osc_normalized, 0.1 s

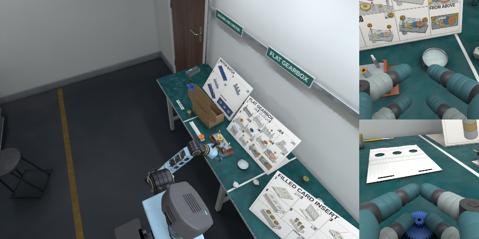R 479 -456 32, 92 -31 -24, -32 -95 0, 0, tips 19 -6 131, 19 8 131, -19 14 131, -19 -14 131. L 479 327 155, 79 -14 -60, -18 -98 0, 16, tips 19 16 131, 19 -16 131, -19 -16 131, -19 16 131. Base. Camera 9 -185 1259, 24 60 -76, 90 -42 -4

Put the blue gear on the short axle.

[-0.002, 0.000, 0.003, 0.000, 0.000, 0.000, 1.00, 0.000, 0.000, 0.000, 0.000, 0.000, 0.000, 0.000, 0.000, 0.000, 0.000, 0.000, 0.000, 0.000, 0.000, 0.000, 0.000, 0.000, 0.000, 0.72, 0.000, 0.000, 0.000, 0.000, 0.000, 0.000, 0.000, 0.000, 0.000, 0.000, 0.000, 0.000, 0.000, 0.000, 0.000]
